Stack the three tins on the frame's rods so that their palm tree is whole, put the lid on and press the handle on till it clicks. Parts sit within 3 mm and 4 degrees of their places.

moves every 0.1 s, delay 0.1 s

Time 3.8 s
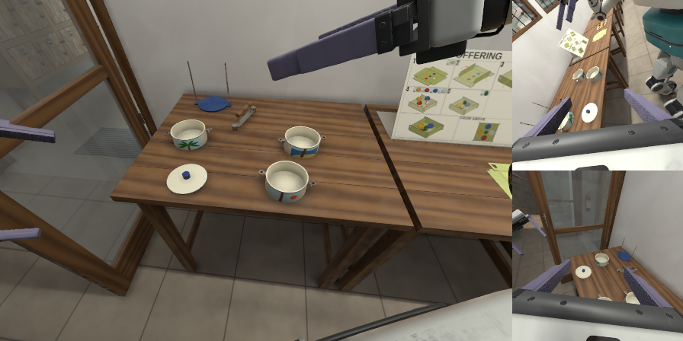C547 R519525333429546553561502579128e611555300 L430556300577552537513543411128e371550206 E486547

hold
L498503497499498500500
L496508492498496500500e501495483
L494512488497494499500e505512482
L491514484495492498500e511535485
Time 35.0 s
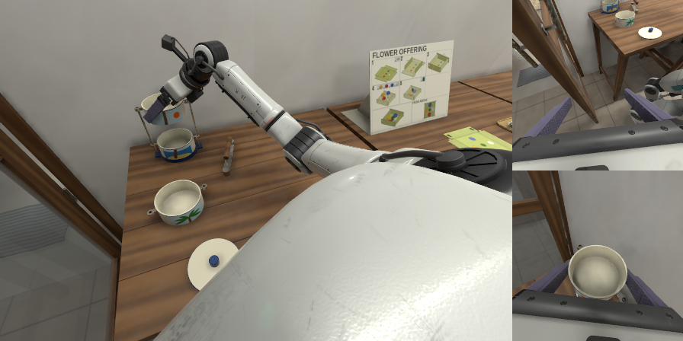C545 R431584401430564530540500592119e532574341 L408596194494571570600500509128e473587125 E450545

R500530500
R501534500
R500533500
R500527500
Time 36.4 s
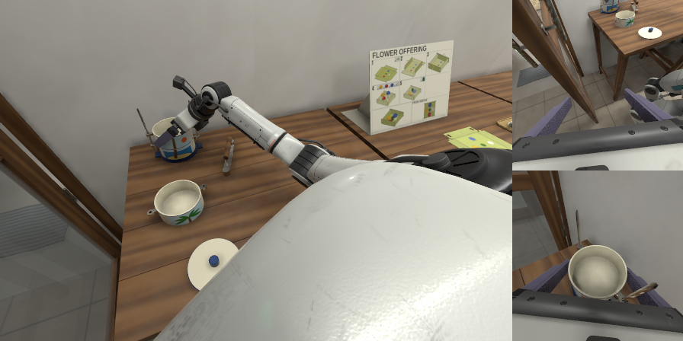C545 R431604401430564530540500592128e535582337 L408596194494571570600500509128e473587125 E450545

R505498498
R511496495e509505498
R521493491
R529490488
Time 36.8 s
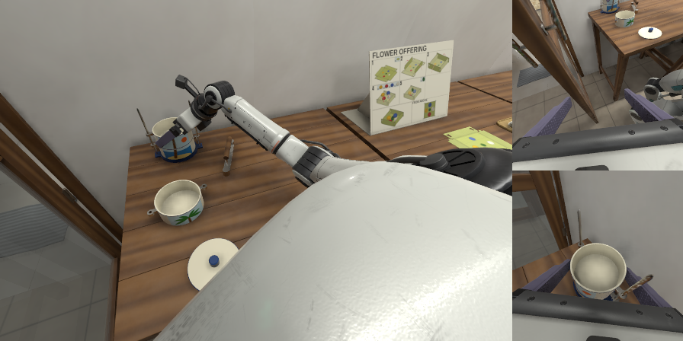C545 R434603400430564530540500592128e537582336 L408596194494571570600500509128e473587125 E450545

R536488484
R539487479500499500500
R535490472500497499500
R528494466499496499500e533502491
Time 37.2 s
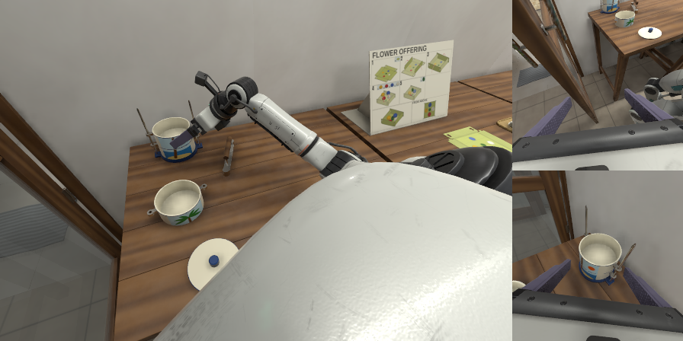C545 R451597390430564530538499592128e558584334 L408596194494571570600500509128e473587125 E450545

R518498460499495498500e525504490
R511502455499493498500
R505506450499492498500
R502508447499492497500
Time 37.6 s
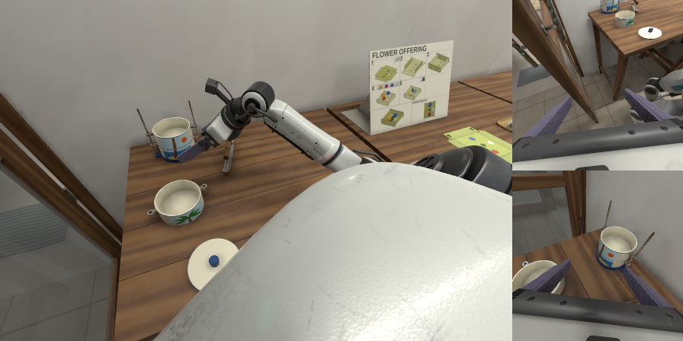C545 R457597374429566524531499595128e566586331 L408596194494571570600500509128e473587125 E450545

R500508446499492497500
R500508446498491498500
R500508450498492498500
R500507455499493498500
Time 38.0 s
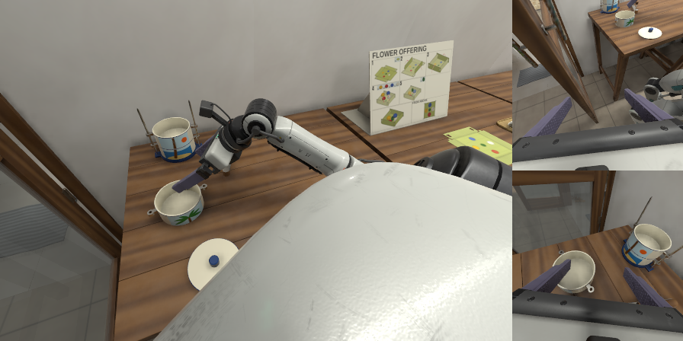C545 R457601350429569514520500598128e571588327 L408596194494571570600500509128e473587125 E450545

R499506467499494498500e498506494
R499505479499496499500
R498504490500498499500
R498503497
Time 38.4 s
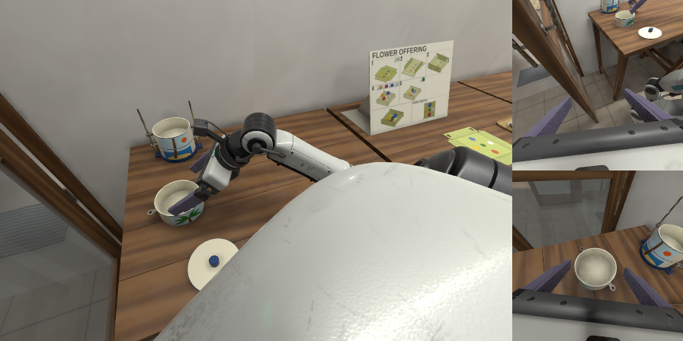C545 R457603338430570509513500599128e571591324 L408597194494571570600500509128e473587125 E450545

R499502500
R499502500
hold
hold
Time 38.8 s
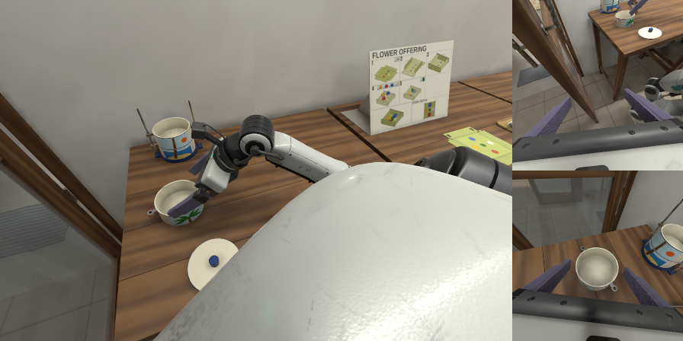C545 R456604337430571509513500599128e570591324 L408597194494571570600500509128e473587125 E450545

hold
R497506501
R493513501
R489520501
R487523501
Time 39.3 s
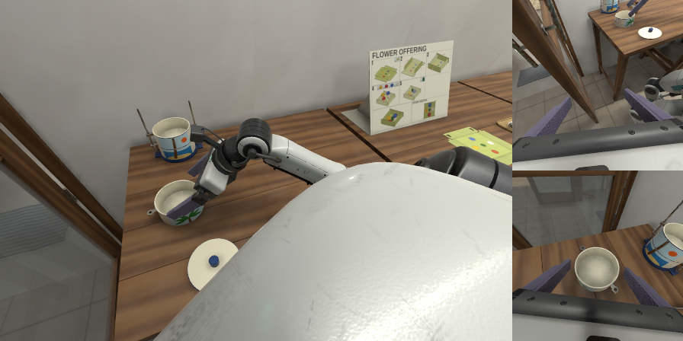C545 R454608338430571509513500599128e569593322 L408597194494571570600500509128e473587125 E450545

R488522502500500501500
R491518502
R494512500
R497506500
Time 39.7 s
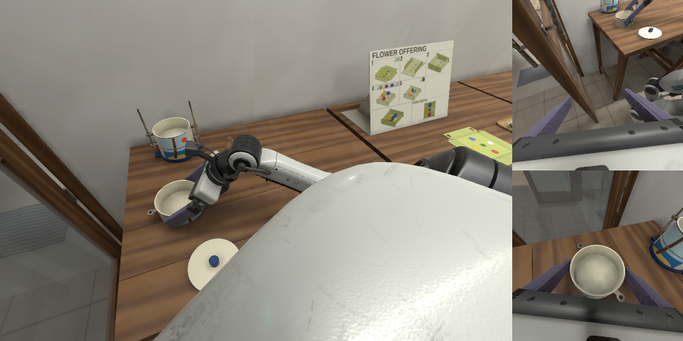C545 R450617338430570509512500599128e566595320 L408597194494571570600500509128e473587125 E450545

hold
R500501500
R500500500500500500460
R500500500500500500460
R500500500500500500460
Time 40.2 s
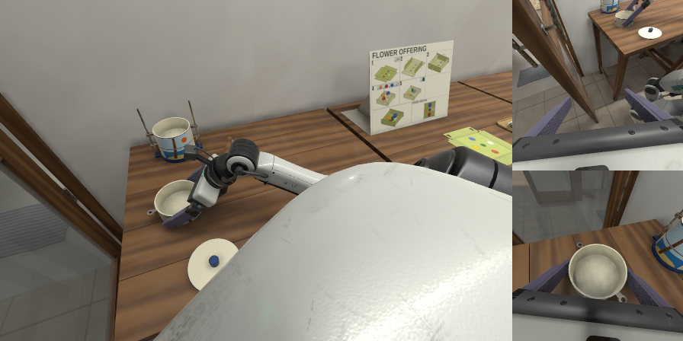C545 R449618338429570509513500599128e566596320 L408597194494571570600500509128e473587125 E450545

hold
R500500500500500500460
R500500500500500500490
R500500500500500500490
R500500500500500500490
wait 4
R500486501
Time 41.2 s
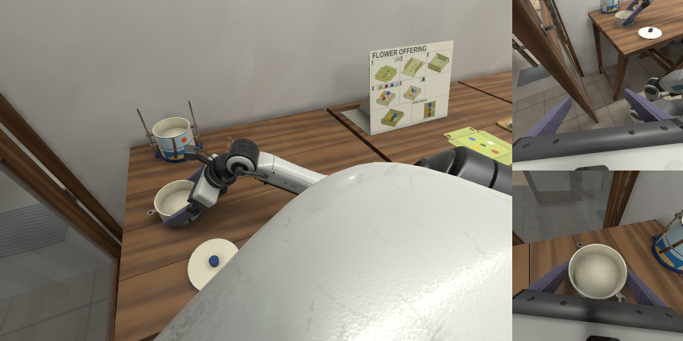C545 R449618338429570509512500599119e566596320 L408597194494571570600500509128e473587125 E450545

R499472503
R496464514500502500500
R493462526500504500500
R491461534500505501500
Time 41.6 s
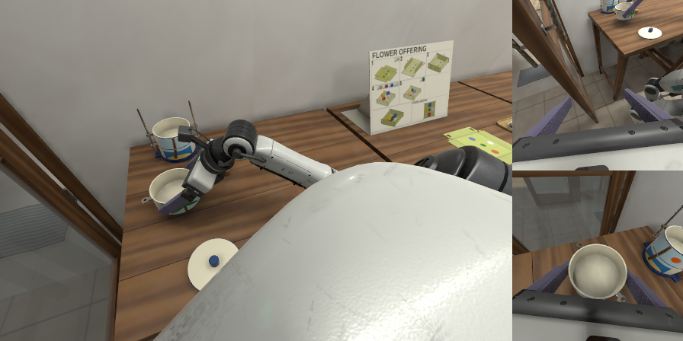C545 R448604344430571511515500599119e560592327 L408597194494571570600500509128e473587125 E450545

R489462537500505501500
R489464538501505500500
R489464538501506500500e472483517
R489464537500506501500e472482516
